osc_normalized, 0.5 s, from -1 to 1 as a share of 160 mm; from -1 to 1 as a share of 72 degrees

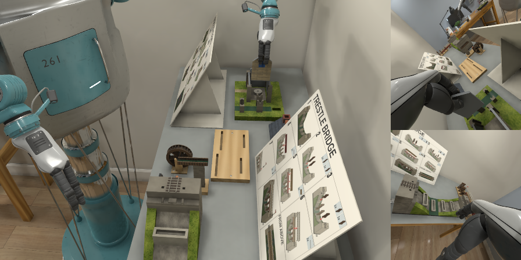R 404 -188 238, 0 0 -100, 100 0 0, 96, tips 15 -12 123, 21 106 124, 4 106 125. L 325 584 202, 1 -2 -100, -65 76 -2, 1, tips 15 -40 124, 21 -56 125, 5 -57 125. Base. Camera 955 -299 768, -58 51 -63, 69 73 -4

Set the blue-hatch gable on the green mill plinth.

[0.000, 0.000, 0.000, 0.000, 0.000, 0.000, -1.00, 0.000, 0.000, 0.000, 0.000, 0.000, 0.000, 0.000, 0.000, 0.000, -0.012, 0.029, -0.092, 0.000, 0.001, 0.025, 1.00, 0.000, 0.000, 0.000, 0.000, 0.000, 0.000, 0.000, 0.000, 0.000, 0.000, 0.000, 0.000]
